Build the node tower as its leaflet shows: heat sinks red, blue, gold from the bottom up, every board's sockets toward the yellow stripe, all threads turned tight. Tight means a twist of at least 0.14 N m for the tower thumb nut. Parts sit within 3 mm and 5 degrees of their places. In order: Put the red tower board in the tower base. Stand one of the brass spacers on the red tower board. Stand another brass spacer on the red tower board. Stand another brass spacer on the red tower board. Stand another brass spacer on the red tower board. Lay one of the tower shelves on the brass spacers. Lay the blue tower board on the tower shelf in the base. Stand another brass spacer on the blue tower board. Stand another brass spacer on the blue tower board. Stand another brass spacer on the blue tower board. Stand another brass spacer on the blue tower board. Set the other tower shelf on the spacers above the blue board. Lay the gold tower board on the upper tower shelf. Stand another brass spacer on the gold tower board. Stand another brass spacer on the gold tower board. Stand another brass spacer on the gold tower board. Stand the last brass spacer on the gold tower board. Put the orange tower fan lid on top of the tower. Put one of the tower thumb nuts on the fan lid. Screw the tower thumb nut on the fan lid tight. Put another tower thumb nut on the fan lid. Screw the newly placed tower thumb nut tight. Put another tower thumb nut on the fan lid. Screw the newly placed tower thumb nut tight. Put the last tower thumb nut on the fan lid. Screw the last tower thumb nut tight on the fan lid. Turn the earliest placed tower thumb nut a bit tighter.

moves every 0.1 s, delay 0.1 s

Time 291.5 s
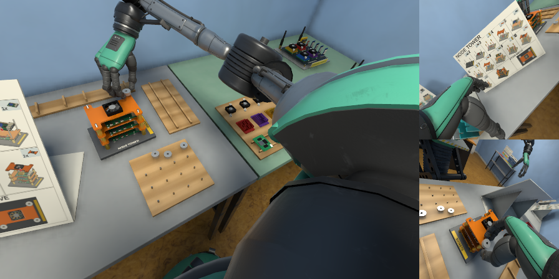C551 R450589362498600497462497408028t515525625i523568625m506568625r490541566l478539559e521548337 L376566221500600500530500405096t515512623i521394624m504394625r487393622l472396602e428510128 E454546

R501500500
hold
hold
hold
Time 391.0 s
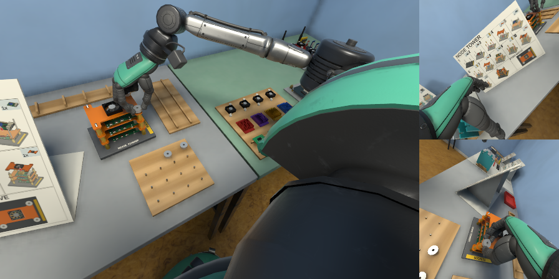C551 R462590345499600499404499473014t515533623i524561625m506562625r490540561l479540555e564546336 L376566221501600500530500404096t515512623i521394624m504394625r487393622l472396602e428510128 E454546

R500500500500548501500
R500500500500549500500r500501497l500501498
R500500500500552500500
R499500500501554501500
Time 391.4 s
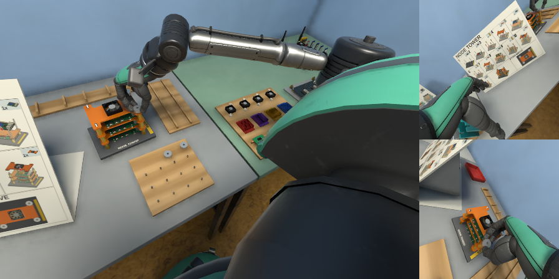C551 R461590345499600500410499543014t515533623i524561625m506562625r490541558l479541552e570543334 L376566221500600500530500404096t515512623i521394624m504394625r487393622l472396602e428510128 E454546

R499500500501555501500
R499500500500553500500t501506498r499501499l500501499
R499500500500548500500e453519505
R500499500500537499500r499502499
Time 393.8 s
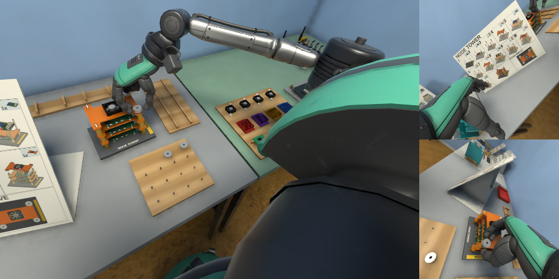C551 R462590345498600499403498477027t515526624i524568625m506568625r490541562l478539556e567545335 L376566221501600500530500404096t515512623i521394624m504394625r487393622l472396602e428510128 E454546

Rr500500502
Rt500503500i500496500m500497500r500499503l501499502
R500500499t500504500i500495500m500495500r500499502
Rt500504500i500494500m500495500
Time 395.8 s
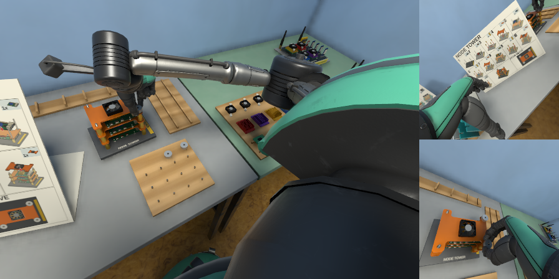C551 R461590345500600501490499599013t515533623i523559624m506563625r490541558l479541552e547556337 L376566221501600500530500404096t515512623i521394624m504394625r487393622l472396602e428510128 E454546

Rr499501499l500501499
Rt502508498i500497499m499493497
Rt501503499i500499500m500497499r500500499
R502498500500498500500t500499500i500501500m500501500r501500501l500499501
R503497500500487500500t500499500i500502500m500501500
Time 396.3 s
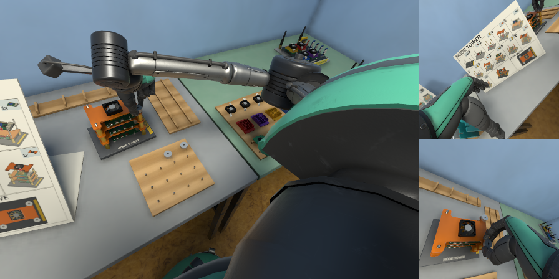C551 R461590345500600502490498600014t515533623i524559625m506564626r490542556l478542551e546556337 L376566221501600500530500405096t515512623i521394624m504394625r487393622l472396602e428510128 E454546

R502496500500474500500t500499500i500502500m500502500
R502496500500463500500t500498500i500502500m500503500
R501496500500457500500t500495500i499505500m500504500r500499501
R501497500499454500500t500494500i500506500r499499502l500500503
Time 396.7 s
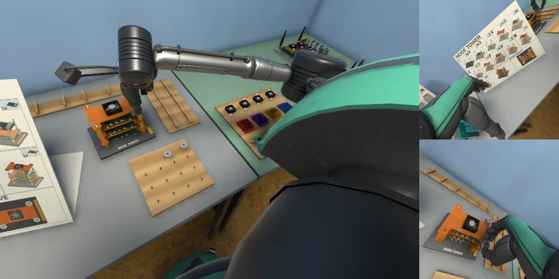C551 R461589345500600502452498588020t515530624i524563625m506567626r491542558l478541552e556552337 L376566221501600500530500404096t515512623i521394624m504394625r487393622l472396602e428510128 E454546

R501498500499453500500t500496501l501499503e532477494
R501501500500453500500r500499505
R500502501500454501500i500501500l501498503
R500502501499458501500r500500504
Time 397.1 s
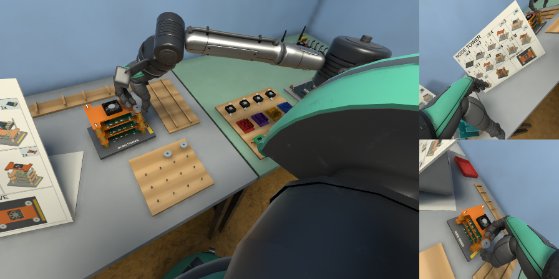C551 R462589345500600501408500539028t515525624i524568625m506569626r490540562l479540555e569544334 L376566221501600500530500404096t515512623i521394624m504394625r487393622l472396602e428510128 E454546

R500502502499464502500r499501503l500499503
R499501501499478502500r500500502
R500500500500492501500r500500502
Rl500501501
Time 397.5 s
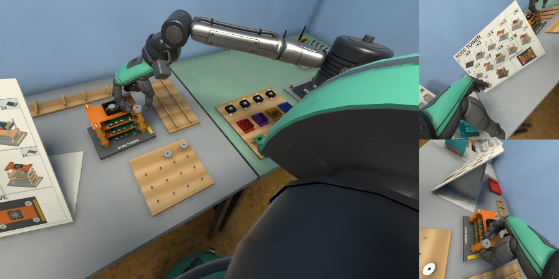C551 R461589345498600499400498497029t515525625i524568625m506569626r490540565l478538558e569543334 L376566221500600500530500404096t515512623i521394624m504394625r487393622l472396602e428510128 E454546

hold
R500500500t500503500i500498500m500497500
R500501500t500506500i500493500m500494500
Ri500490500
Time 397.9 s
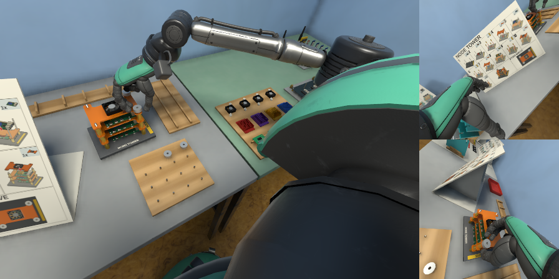C551 R461589345498600500400498497026t515527625i524567625m506567626r490540566l478539559e569543334 L376566221500600500530500404096t515512623i521394624m504394625r487393622l472396602e428510128 E454546

R500501500t500505500i500495500m500494500
R500501500500501500500t500505500i500498500m500494500
R500502500t500504499i499497499m500498499
R500502499500502500500t501513496i499492498m500495497r500500498l501500499
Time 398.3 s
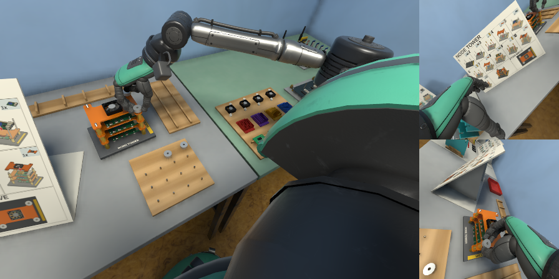C551 R461590345498600500400498498015t515531625i524561626m506561626r490540566l478539559e569543334 L376566221500600500530500404096t515512623i521394624m504394625r487393622l472396602e428510128 E454546

R500502499500510500500t502521492i498488496m500491495r500500497l501500497
R500501499500520500500t502522491m499490495
R500501499500529500500t503522492i498489496m499490496r500500497l501500497
R499501499500535500500t505520493r500500497
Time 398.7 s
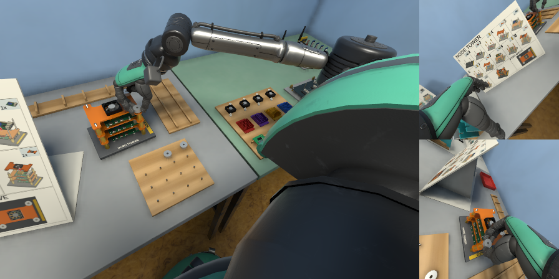C551 R461590345498600500402498518012t513533624i524559625m506561625r490540563l479539556e570543334 L376566221500600500530500404096t515512623i521394624m504394625r487393622l472396602e428510128 E454546

R498501499500537500500t507520493m500489496r500500497l500501498
R498501499500537500500i498491497r500500497l500500498
R498500499500537500500t509519494i498492498m500489496l500500498
R497500499500538500500t510518494i498493498m500490496r500501497l500501498e471513507
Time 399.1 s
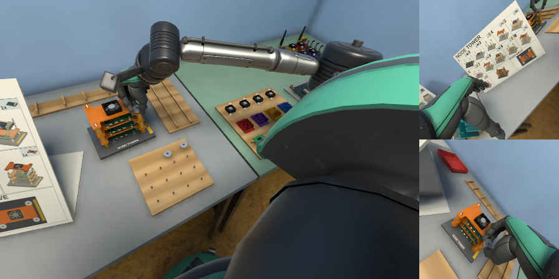C551 R461590344499600501424499565011t510533624i525558625m506562625r490540560l479540554e567546334 L376566221500600500530500404096t515512623i521394624m504394625r487393622l472396602e428510128 E454546

R497501499500538500500t510517495l500501498
R497501499500537500500t511516495i498494498m499491496
R498501499500534499500t512515496i498495498r499501499l500501499
R498501500500529499500m499491497
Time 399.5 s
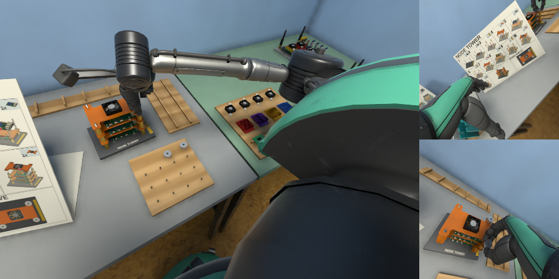C551 R460590345499600501469498595012t513533624i524557625m506563626r491541557l479541552e554552337 L376566221500600500530500404096t515512623i521394624m504394625r487393622l472396602e428510128 E454546

R499501500500518499500t505512496m500489495
Rt500511497r500501499
Rt495506498i499497499m500488495
Rr500501499
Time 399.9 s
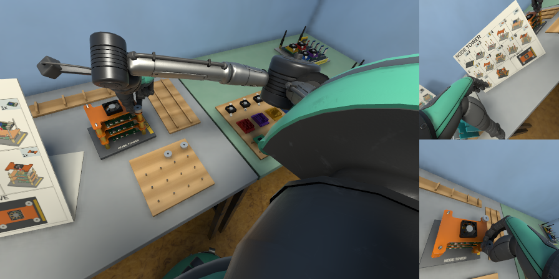C551 R460590345500600502490498599004t522539623i523555624m506562625r490542557l478541551e546556337 L376566221501600500530500404096t515512623i521394624m504394625r487393622l472396602e428510128 E454546

R502500498t495505498m499491496
R503498498t499502499i500499500m500496499
R505497499499498499500t501500500i500501500m500501500
R505495499500485499500t500499500i500501500
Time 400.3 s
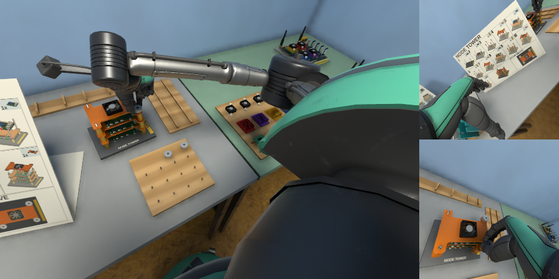C551 R460590345500600502490498599006t522539623i523555625m506563626r490542556l478542551e546556337 L376566221501600500530500404096t515512623i521394624m504394625r487393622l472396602e428510128 E454546

R505493499500469500500t499498500i500501499m500501499
R504494500500456500500t499497500i500501499m500502499
R504497501500449500500t497494500i500504499m500505499r500499501l500500501
R503502501500450500500t494489501i500510500m500506500r500499504l500500503
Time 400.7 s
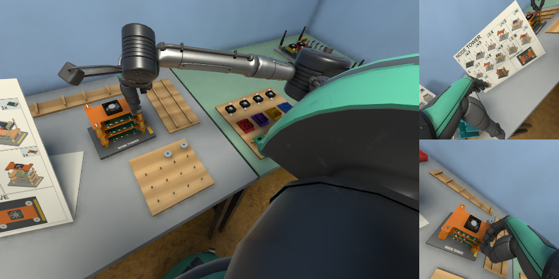C551 R461588345500600501445499583011t523536623i524559624m507565625r490542556l478542551e557551337 L376566221501600500530500405096t515512623i521394624m504394625r487393622l472396602e428510128 E454546

R501504501500457500500t493490501i500511501m500503501l500499503
R500503501500473501500i500509501r500499507l501498505
R499500501500489501500i500502501r500499505l500499503
Rr500499505l500500503
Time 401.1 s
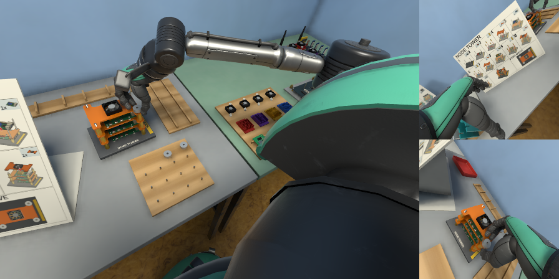C551 R461590345499600501411498546030t516526624i524571625m507570626r490541562l478540556e569545334 L376566221501600500530500404096t515512623i521394624m504394625r487393622l472396602e428510128 E454546

Ri500498500r500500502l500500502
Rt499501501i500498500m500497500r500500502l501499503
Rt499507501i500493500m500491500
R500501499t499510500i500489500m500494500
Rt500506500i500495500m500494500
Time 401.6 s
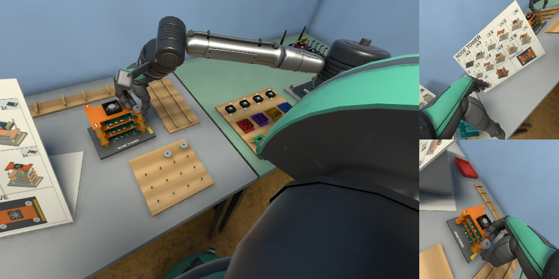C551 R461590345499600501411498546025t515527625i524567625m507566626r490540566l479539559e569545334 L376566221500600500530500404096t515512623i521394624m504394625r487393622l472396602e428510128 E454546

R500501500t500502500i500497500m500498500
R500502500499501500500t501511496i499496498m499494497r500500498l500500499
R500502500499502500500t502521492i498491496m499490495r500500497l500500497
R500501499500511500500t503524491i498490496m499489495l501500497e496500502
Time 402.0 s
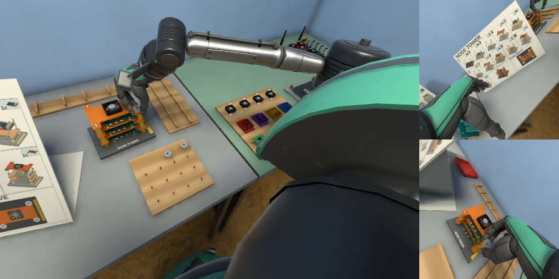C551 R461590345498600500411498546015t515531625i524561625m506562626r490540566l479539559e569545334 L376566221500600500530500404096t515512623i521394624m504394625r487393622l472396602e428510128 E454546

R499501499501521500500m500489495r500500497
R498501499500530500500t502518494i499493498m500490496r500500497l501501497
R498500499500536500500r500500497
R498500500500539500500t505521493m499487495r500500497l500500498
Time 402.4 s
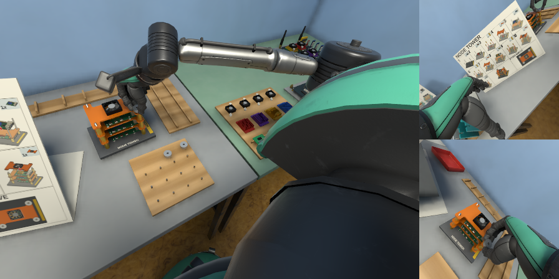C551 R461590344499600501427498569013t513533624i523559624m507562625r490540562l479539556e565547335 L376566221500600500530500404096t515512623i521394624m504394625r487393622l472396602e428510128 E454546

R498501500500538500500t507523492i499494498m499486494r500500497l500500498
R498500500500535500500l500500498
R499500500500531499500t510522492r500501498l500501498e467510501
R499500500500519499500t512520493i499496499r500501498
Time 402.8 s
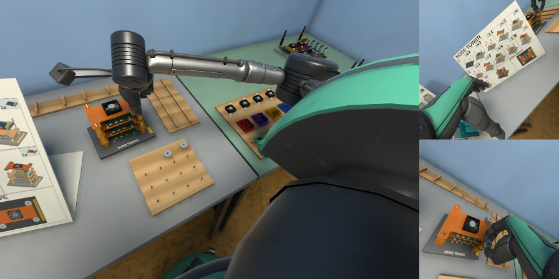C551 R460590345499600501473498596011t508534623i524557624m507563626r490540559l479540553e551554337 L376566221500600500530500404096t515512623i521394624m504394625r487393622l472396602e428510128 E454546

R500500500500508499500t514519494i499497499m498487495l500501499
Rt514518494i499498499r499501499l500501499
Rm499486494
Rt510514496m500489496r500501499
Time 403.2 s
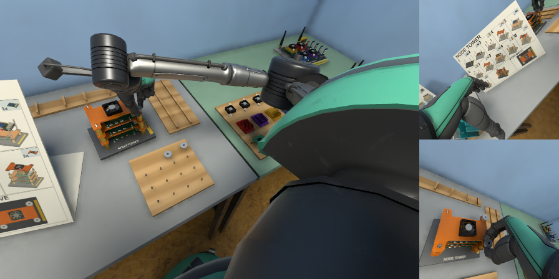C551 R460591345500600502490498600011t510534624i524558624m506563626r490541557l478541551e545556337 L376566221500600500530500405096t515512623i521394624m504394625r487393622l472396602e428510128 E454546

R501499501t503505499i499499500m500496499r501500500
R502497502500498500500t498500500i500499500m500501500
R503495502500486500500t498499500i500501500m500502500
R502493501500472500500t499499500m500503500
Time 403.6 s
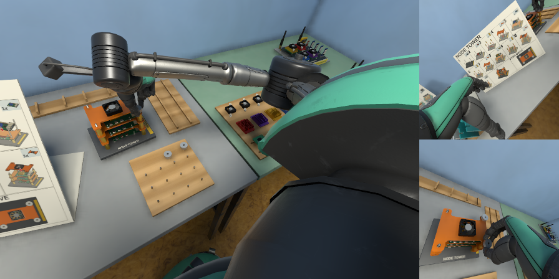C551 R461590345500600502489498599014t511532624i524559625m506563626r491541557l478541551e546556337 L376566221501600500530500404096t515512623i521394624m504394625r487393622l472396602e428510128 E454546

R503495501500461500500t499499499i500502500m500503500
R502498501500455500500t500496499i500505500m500505500r500499501l500499501
R501502501499456500500t502493499i500507500r499499504l500500503
R500503501499461501500t503495500i500506500m500502499l500499503
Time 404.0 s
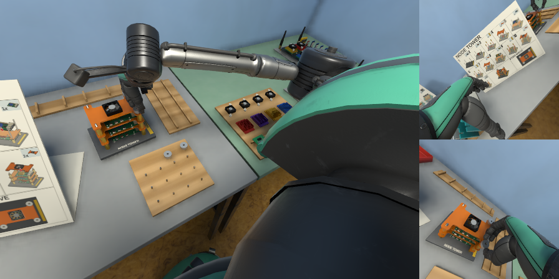C551 R461589345500600501442499581020t510530624i524562625m506567626r491541557l478541551e561550336 L376566221500600500530500405096t515512623i521394624m504394625r487393622l472396602e427510128 E454546

R500503500500475501500t503497501i500504501r499500506l501498506
Rt503500501m501500500r500500505
Rr500500504l500499504
Rr500500502l500500502
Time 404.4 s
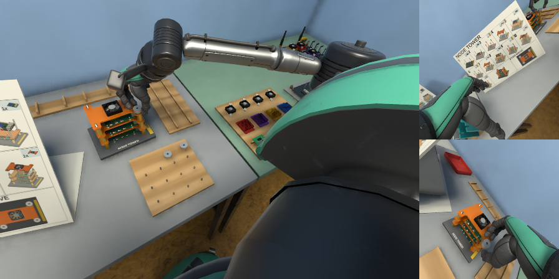C551 R461590345499600501416499554029t514524624i524568625m506569625r490540564l479539557e568546334 L376566221500600500530500405096t515512623i521394624m504394625r487393622l472396602e428510128 E454546

Rt500503500i500497500m500497500
R500501500t500508500i500494500m500492500r500500501
Rt500505500i500494500m500494500
R500501499t500505500i500494500m500494500
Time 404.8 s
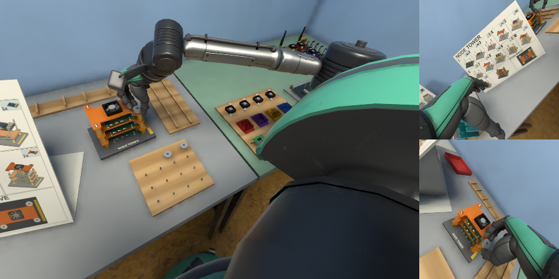C551 R461590345499600501416498554020t515530624i524564626m507564626r490540566l479539559e568546334 L376566221500600500530500404096t515512623i521394624m504394625r487393622l472396602e428510128 E454546

R500501499t500502499i499498499m500498499
R500502500500501500500t501512496i498494497m499494497r500500498l500500499
R500502500500502500500t503521492i498490496m499491495r500500497l501500497
R500501500500511500500t503526490i498487496m499489495
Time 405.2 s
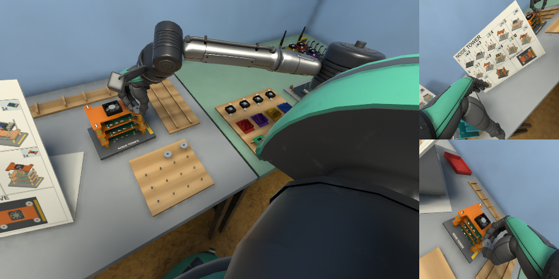C551 R461591345499600501417498555014t514532624i523561625m506560624r490540565l478539559e568546334 L376566221500600500530500405096t515512623i521394624m504394625r487393622l472396602e428510128 E454546

R499500499500521500500t504530487i498485495m500487494r500500497l501501497e487506504
R498501499500530500500t505530487i497484494r500500497
R498501500500536500500t507529488i497486495l500500498
R498500500500539500500t509527488i497488495m499487494r500500497l500500498
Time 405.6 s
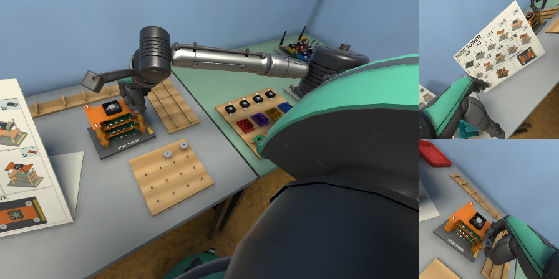C551 R461591345499600501440498580012t510533623i524559625m507561624r490540561l479540555e563548335 L376566221500600500530500404096t515512623i521394624m504394625r487393622l472396602e428510128 E454546

R498500500500539500500t512525490i498490496m498488495l500500498
R498500500500536499500t515523492i499493497m498488495r500501497l500501498e461513502
R498500500500531499500t517521493i499494498m498488495l500501498
R498500500500519500500t518520493m499489495r500501498
